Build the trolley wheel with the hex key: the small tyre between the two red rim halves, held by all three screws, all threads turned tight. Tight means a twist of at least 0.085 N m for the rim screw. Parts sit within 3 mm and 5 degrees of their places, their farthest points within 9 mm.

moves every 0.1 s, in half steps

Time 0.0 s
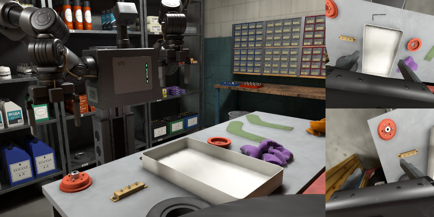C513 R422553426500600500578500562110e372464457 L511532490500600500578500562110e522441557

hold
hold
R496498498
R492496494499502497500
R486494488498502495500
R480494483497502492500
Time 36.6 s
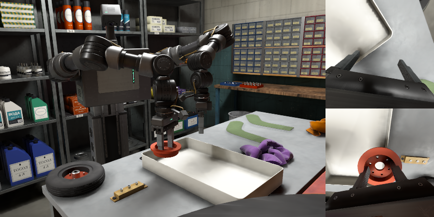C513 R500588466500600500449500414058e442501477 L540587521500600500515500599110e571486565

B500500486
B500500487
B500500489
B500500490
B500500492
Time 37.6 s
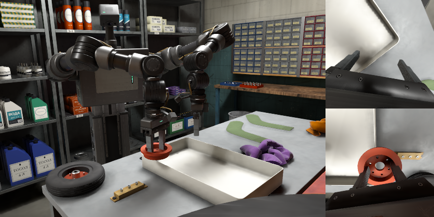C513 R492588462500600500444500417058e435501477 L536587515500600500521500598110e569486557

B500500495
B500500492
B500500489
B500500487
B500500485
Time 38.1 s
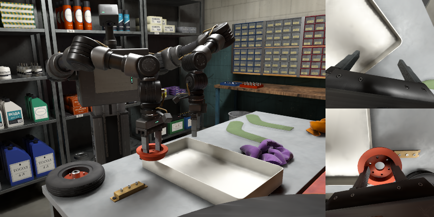C513 R488588460500600500441500419058e431501477 L533587512500600500524500597110e567486552

B500500484
B500500483
B500500483
B500500483
B500500483
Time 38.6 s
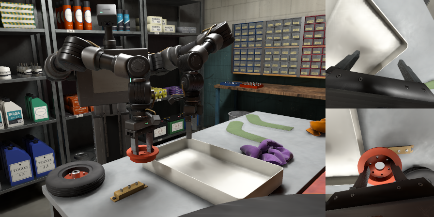C513 R480588456500600500437500423058e424501477 L528587505500600500530500595110e565486544

B500500484
B500500486
B500500489
B500500492
B500500494
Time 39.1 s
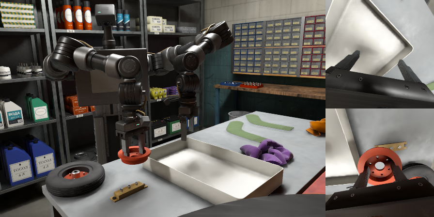C513 R473588454500600500433500426058e418501477 L524587501500600500534500594110e562486538

hold
hold
hold
R496500502
R490500501500498500500
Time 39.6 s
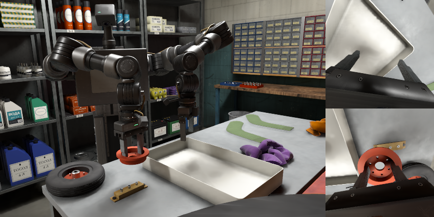C513 R472588454500600500433500426058e418501477 L523587500500600500535500594110e562486537

R472502503500494500500
R453502503500492500500
R429506504500488500500
R411506504500484500500
R395508507500480500500
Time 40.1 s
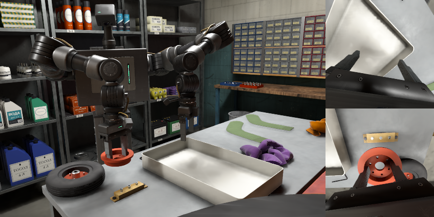C513 R456589455500600500441500419058e403499471 L523587500500600500535500594110e562486537

R388510508500480500500
R385510507502480500500
R388510508502480500500
R401510507500482500500
R417514505500484500500
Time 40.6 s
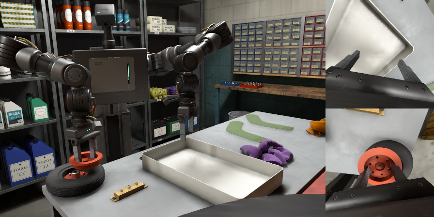C513 R429593457501600499456500410058e375498465 L523587500500600500535500594110e562486537

R437516503500488500500e446500500
R457520503
R480516502500496500500
R492512501
R498506502
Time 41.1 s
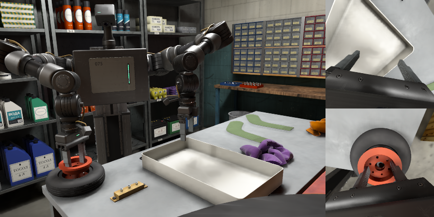C513 R421597457501600500460500408058e367500465 L523587500500600500535500594110e562486537

hold
R500498500
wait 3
R498498500
hold
R496502500502502500500
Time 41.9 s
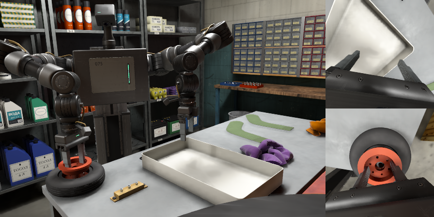C513 R421597457501600500460500408058e367500465 L523587500500600500535500594110e562486537

R496508500
R498514500
R500516500
R500516500
R500518500
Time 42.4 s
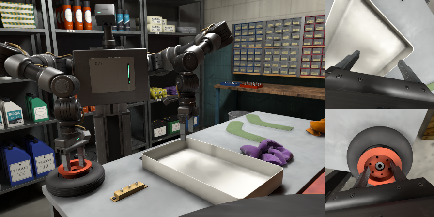C513 R420600457500600500459500409058e367502465 L523587501500600500535500594110e562486537

R500520500
R500522500
R500518500
R500514500
R500510500
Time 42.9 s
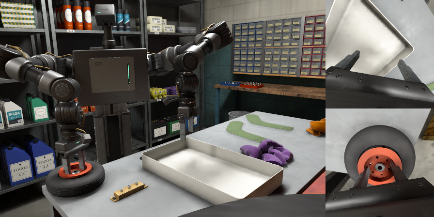C513 R420603457500600500459500409058e367504464 L523587501500600500535500594110e562486537

hold
hold
hold
R500508502500500500500
R500510502
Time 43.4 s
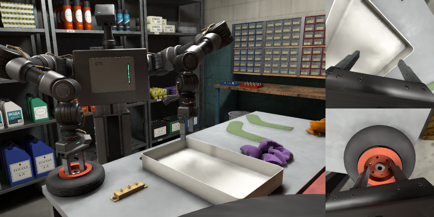C513 R421604457500600500459500409058e368505464 L523587501500600500535500594110e562486537

R500512502
R498514500
R500514500
R500512500
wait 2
R498508500
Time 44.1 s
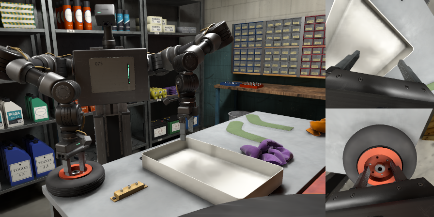C513 R420605457500600500460500409058e368506464 L523586501500600500535500594110e562486537

R498506500
R498502500
R500500500500500500493
R500498500
R498498500
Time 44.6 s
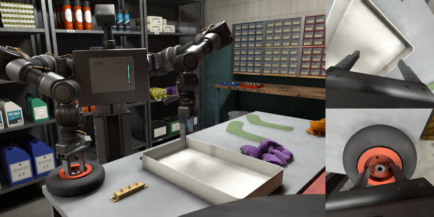C513 R420605457500600500460500409052e368505464 L523587500500600500535500594110e562486537

L500500500
hold
hold
R500496500
R500488500
R502474500
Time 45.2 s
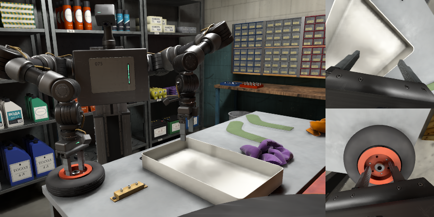C513 R420603457500600500460500409051e367505464 L523587500500600500535500594110e562486537

R504464500500498500467
R513464495500492500500
R519472492500486500500
R530486487500480500500
R538496482500474500500
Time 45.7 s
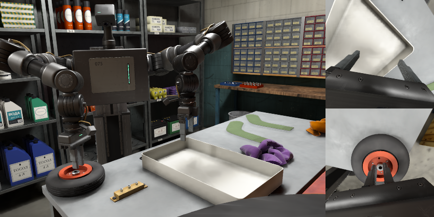C513 R425596455500600500470500405018e370500465 L523587500500600500535500594110e562486537

R549500477500468500500
R553500476500464500500
R557498474500462500500
R555500474500462500500
R555500474500462500500
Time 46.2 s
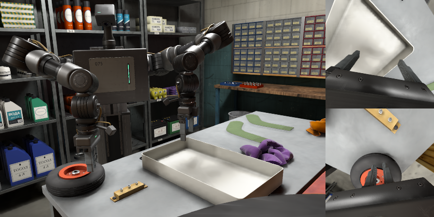C513 R439596448500600501502501400018e384500466 L523587500500600500535500594110e562486537

R555500474500462500500
R555498474498462500500
R557500474498462500500
R555500474500464500500
R555500474500464500500
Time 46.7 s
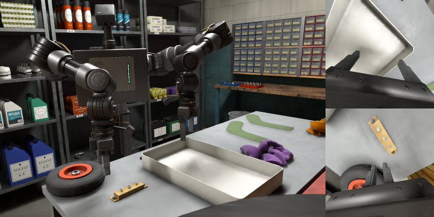C513 R453596441500600501534501406018e402501470 L523587500500600500535500594110e562486537

R553502476500464500500
R549506477498466498500
R542514480498472498500e552536520
R532524483498478500500e546550517
R521536490500484500500
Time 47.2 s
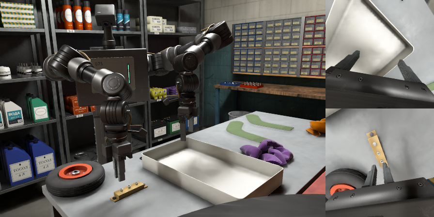C513 R464600436500600500557500418018e417508475 L523587500500600500535500594110e562486537

R513538493500490500500
R506528497
R502516500
hold
hold
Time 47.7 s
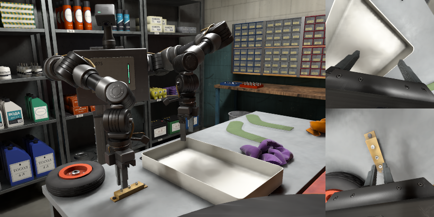C513 R465605436500600500559500419018e421514477 L523587500500600500535500594110e562486537

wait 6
R498500500
hold
hold
hold
R500502500
R498506498
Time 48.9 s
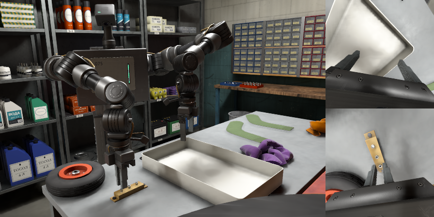C513 R465605436500600500559500419018e421514477 L523587500500600500535500594110e562486537

R498512498
R498516498
R500514500
R502510500
hold
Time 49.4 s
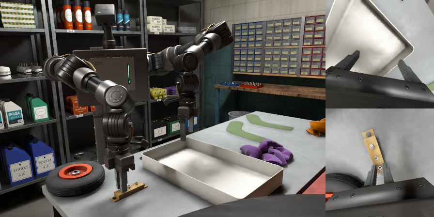C513 R464608435500600500559500419018e421517477 L523587500500600500535500594110e562486537

hold
hold
R498500500500500500489
hold
hold
hold
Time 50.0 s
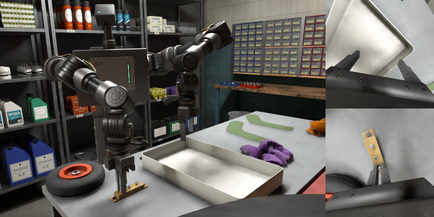C513 R464609435500600500559500419009e421517477 L523587500500600500535500594110e562486537

hold
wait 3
R500494500
R500486502
R498468502
R492450503
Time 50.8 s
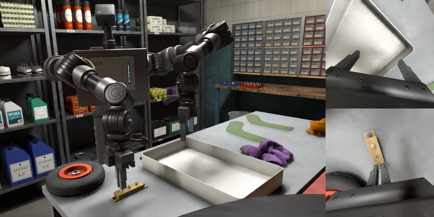C513 R464604436500600500559500419008e421514477 L523587500500600500535500594110e562486537

R475438507
R458440514
R435456521
R418474529
R402490534
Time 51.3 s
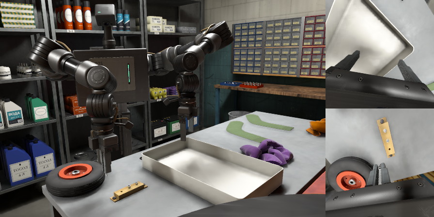C513 R450593441500600500559500419008e403500470 L523587500500600500535500594110e562486537

R393496537
R391500538
R393500541
R401502537
R414502531
